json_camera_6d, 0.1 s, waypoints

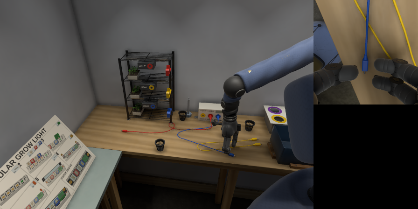R 366 219 1041, 16 86 48, 50 -49 71, 22, tips 0 -23 158, 15 22 160, -15 21 160. Base. Camera 820, -5 -83 -55
{"arm": {"position": [0.366, 0.219, 1.041], "rotation": [-0.850, -0.129, 0.511, 0.503, -0.486, 0.714], "gripper": 0.022, "thumb": [0.000, -0.023, 0.158], "index": [0.015, 0.022, 0.160], "middle": [-0.015, 0.021, 0.160]}, "base": [0.000, 0.000, 0.000]}

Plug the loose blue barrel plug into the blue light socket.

{"arm": {"position": [0.366, 0.222, 1.042], "rotation": [-0.848, -0.127, 0.515, 0.505, -0.491, 0.710], "gripper": 0.022, "thumb": [0.000, -0.023, 0.158], "index": [0.015, 0.023, 0.160], "middle": [-0.015, 0.021, 0.160]}, "base": [0.000, 0.000, -0.001]}
